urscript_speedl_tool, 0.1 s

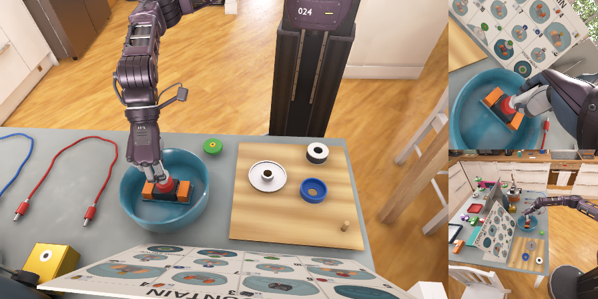R -164 474 347, 0 100 -1, 2 -1 -100, 11, tips 12 27 104, 20 50 105, 5 50 105, -8 35 47, -18 35 43. Base. Camera 1433, -5 76 65, 100 6 0

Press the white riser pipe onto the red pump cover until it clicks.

speedl(in_tool([0.002, 0.003, 0.032, 0.00, 0.00, 0.00]), a=5)
rq_move(255)
set_thumb([0.000, 0.000, 0.000])
set_index([0.000, 0.000, 0.000])
set_middle([0.000, 0.000, 0.000])
set_ring([0.000, 0.000, 0.000])
set_little([0.000, 0.000, 0.000])
set_base([0.000, 0.000, 0.00])
